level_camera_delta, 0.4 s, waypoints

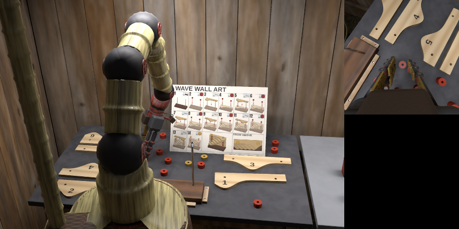R -167 937 1455, -38 91 -16, -38 0 92, 39. Camera 1015, -2 47 88, 100 4 0

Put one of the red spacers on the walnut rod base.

R504508505498464502500
